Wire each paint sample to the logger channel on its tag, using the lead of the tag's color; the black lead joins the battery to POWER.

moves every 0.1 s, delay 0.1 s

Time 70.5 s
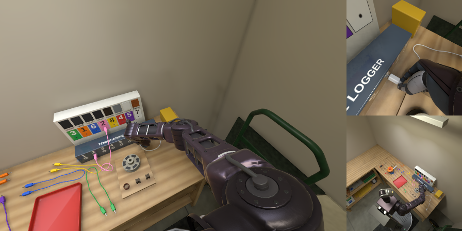C546 R455668359450586508581542541000t513532604i514547605m505537561r492534555l482533549e512593318 E463546

Rm500500497r500500498l501501498
Rr500500498l501500498
Rm500500497r500500498l500500498
Rr500500498l500500498
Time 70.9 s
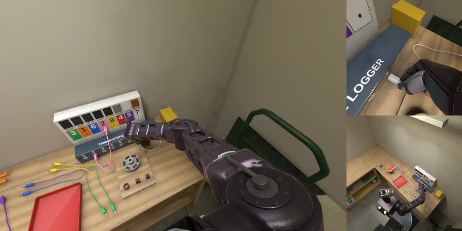C546 R455668359450586508581542541000t513533604i515546606m505537558r492534552l483533547e512593318 E463546

hold
R498500502m500500498r500500498l500501498
R496499507
R494499510
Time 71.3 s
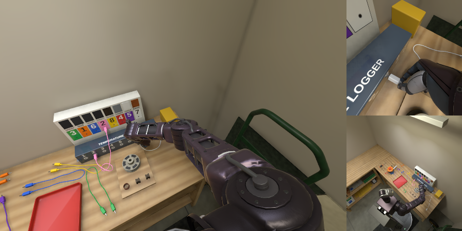C546 R455668360451587508581542541000t512533604i515546606m505537555r492534549l482534544e512593318 E463546

R493498512m500500498r500501499l500501499
R493498511
hold
Rt504517493i503479491m500501499r500501499
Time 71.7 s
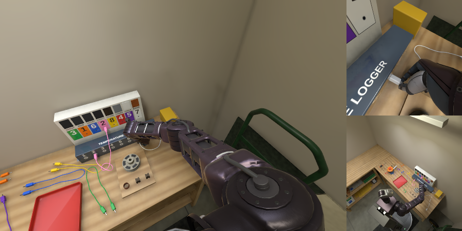C546 R454668362451587508581542540000t510533604i514547606m505537553r492535548l482535543e508593319 E463546

R495499509
hold
hold
R494499513
R492498516
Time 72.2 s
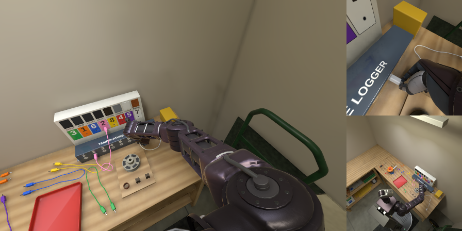C546 R454668363451587508581542540000t509534604i513547606m505538553r492536547l482535543e508593318 E463546

hold
R493497514
R496499509
R499501503
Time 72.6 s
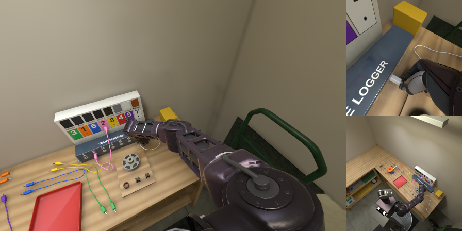C545 R453668364451587507581542540000t509534604i513548606m505538553r492536547l482535543e506593319 E463546

R499501500e512496507
R499501500
R499500500
hold
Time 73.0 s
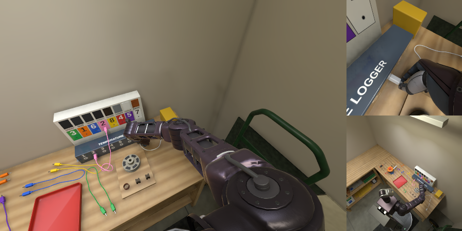C546 R454668361451587508581542541000t511534604i514547606m505538553r492536547l482535543e510592318 E463546

hold
hold
Rt503515494i503481492m500500501
Rt502505497i501493496m500499504r500499503l501499503
Rt502493500i500506499m500497505r500498507l501498506
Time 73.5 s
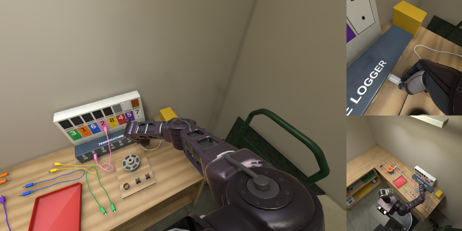C546 R455668361450586508581542541000t511533604i513547606m505538553r492535548l482535543e511592318 E463546

Rt501489500i499510499m500499504
Rt502488501i499511500m500500503
Rt500493501i499508500m500500502r500500502
Ri500502500m500500502l500500501
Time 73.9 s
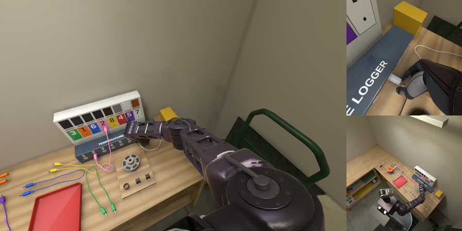C546 R454667361450586508581543541011t513522604i513557605m505536559r492534554l483533549e511592318 E463546

Ri500499500m500500502
Rt500501500m500500502
Rm500500502
R502495499
R508486498m500501501
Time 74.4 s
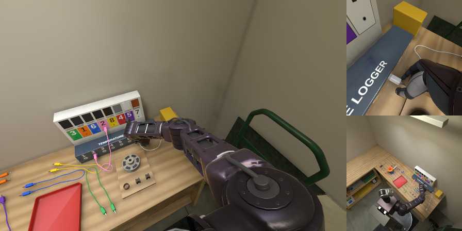C546 R455667361450586508581542541012t513522605i513558605m505536562r492534555l482533550e511592318 E463546

R511475495
R512468492
R510462489e526476517
R508457486e522466519
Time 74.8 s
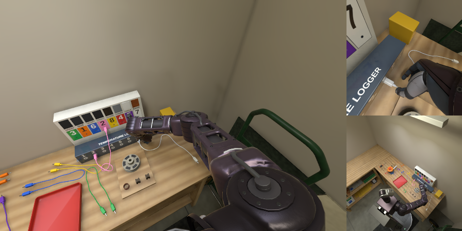C546 R459656359450586509581542541012t513522605i513558605m505537562r492534555l482533550e520589322 E463546

R506459486e516463517
R505466488e512468513
R503479491e507477508
R501491495
